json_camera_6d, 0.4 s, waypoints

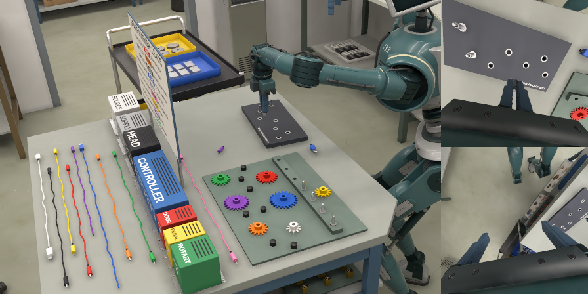R 433 -532 2019, 8 85 52, -38 51 -77, 110. L 158 -141 1908, 9 85 52, 31 47 -83, 9. Base. Camera 986, -8 -85 -52
{"right": {"position": [0.433, -0.532, 2.019], "rotation": [0.920, 0.137, -0.368, -0.384, 0.510, -0.770], "gripper": 0.110}, "left": {"position": [0.158, -0.141, 1.908], "rotation": [0.947, -0.232, 0.223, 0.309, 0.470, -0.827], "gripper": 0.009}, "base": [0.000, 0.000, 0.000]}

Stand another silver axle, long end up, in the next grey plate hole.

{"right": {"position": [0.433, -0.532, 2.018], "rotation": [0.920, 0.136, -0.368, -0.384, 0.509, -0.771], "gripper": 0.110}, "left": {"position": [0.145, -0.154, 1.973], "rotation": [0.948, -0.228, 0.224, 0.309, 0.475, -0.824], "gripper": 0.000}, "base": [0.000, 0.000, 0.000]}
